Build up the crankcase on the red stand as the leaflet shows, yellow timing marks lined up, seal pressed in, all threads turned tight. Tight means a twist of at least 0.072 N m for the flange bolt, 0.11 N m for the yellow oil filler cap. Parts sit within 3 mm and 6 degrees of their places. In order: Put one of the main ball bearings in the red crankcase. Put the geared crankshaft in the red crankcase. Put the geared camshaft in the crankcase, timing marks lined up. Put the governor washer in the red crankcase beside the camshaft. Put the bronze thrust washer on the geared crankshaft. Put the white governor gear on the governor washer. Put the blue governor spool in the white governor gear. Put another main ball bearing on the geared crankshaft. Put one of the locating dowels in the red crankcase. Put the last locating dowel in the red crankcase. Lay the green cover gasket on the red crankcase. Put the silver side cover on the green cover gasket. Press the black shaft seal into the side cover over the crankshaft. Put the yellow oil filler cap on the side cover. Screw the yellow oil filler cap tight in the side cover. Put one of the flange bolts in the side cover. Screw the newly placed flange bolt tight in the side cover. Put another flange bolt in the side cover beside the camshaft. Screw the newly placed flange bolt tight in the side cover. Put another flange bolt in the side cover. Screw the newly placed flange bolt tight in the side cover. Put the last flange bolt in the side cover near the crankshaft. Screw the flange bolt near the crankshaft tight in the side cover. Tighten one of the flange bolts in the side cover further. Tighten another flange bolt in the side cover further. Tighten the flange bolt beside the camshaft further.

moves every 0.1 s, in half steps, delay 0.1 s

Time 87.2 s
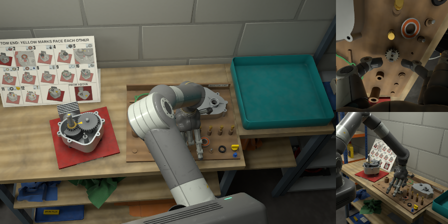C557 R535848447500600500524500403045t500465658i530625657m500533660r470624657e501713383

R504536499
R500528500
R498514499
R500504500
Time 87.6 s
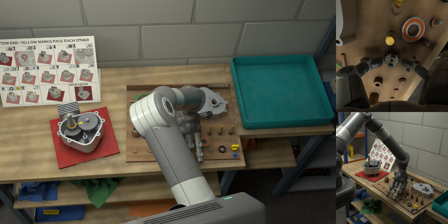C557 R535855447499600499524500403045t500465658i530625657m500533660r470624657e502717385

hold
hold
Rt500507500m500495500
hold
Rm500495500
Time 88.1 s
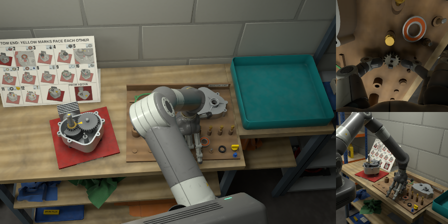C557 R535856447499600500524500403039t500468658i530625657m500531660r470624657e502717385

Rt500499500m500499500
Rt500501499i500499501m500496498r500498502
Rt500503498i500495504m500493497r500493506
Rt500505498i500491507m500492497r500493506
Rr500492506
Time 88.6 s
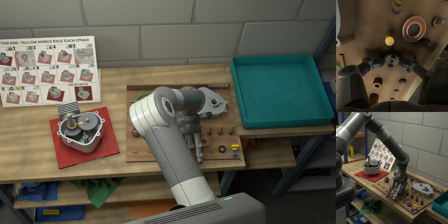C557 R535855447499600500524500403037t500469658i530621660m500529660r470620661e502717385

Ri500492506r500492506
Ri500492505r500492506
Ri500492505r500492505
Ri500492505r500492505
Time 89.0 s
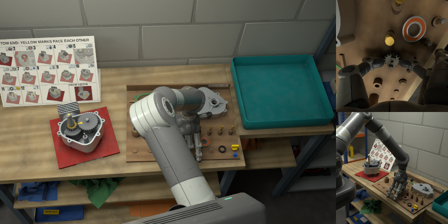C557 R535855447499600500524500403037t500469658i530611668m500529660r470611668e502717385

R500498500i500492505r500492505
R500492500i500492505r500492505
R500486500i500492505r500493504
R500484500i500492504r500496502
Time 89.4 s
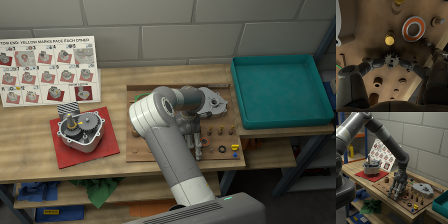C557 R535854447500600500524500403037t500469658i530604672m500529660r470601674e502716385

R500482500i500493503
R500478500
R500480500i500497502r500498500
hold
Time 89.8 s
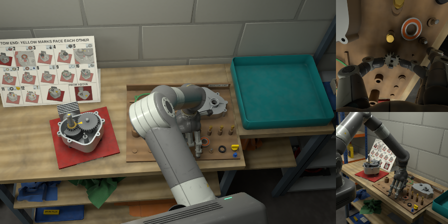C557 R535850447499600500524500403037t500469658i530596675m500529660r470598675e502713383

Rr500497501
R500500500
hold
R501488498
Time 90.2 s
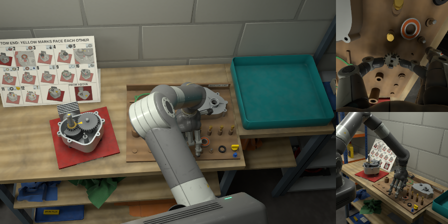C557 R535849447499600500524500403037t500469658i530595677m500529660r470595676e502713383

R502468501
R500444500
R498424499
R494410498500498500500
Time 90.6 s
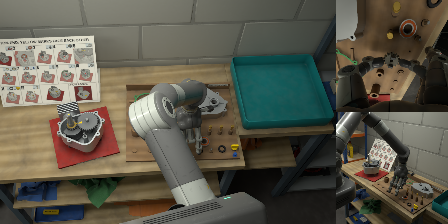C557 R535840447499600500524500403037t500469658i530595677m500529660r470594676e502706378

R484398498498494499500
R458406495498484499500
R426426490498470499500
R402454486498458499500
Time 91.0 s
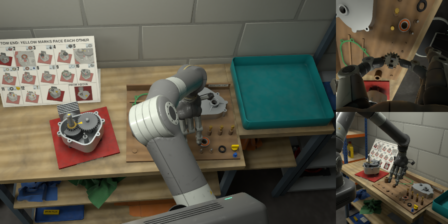C557 R529820446499600500533500405037t500469658i530595677m500529660r470594676e502696366

R388480486500454500500
R382496484500452500500
R382500483498450499500
R384500483500452500500
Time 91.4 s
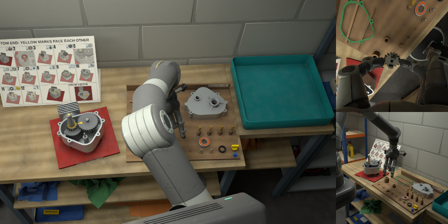C557 R504815442500600500564500423037t500469658i530595677m500529660r470594676e497694358

R384502483500452500500
R384502483500452500500
R384500485499452502500
R384498485499452502500
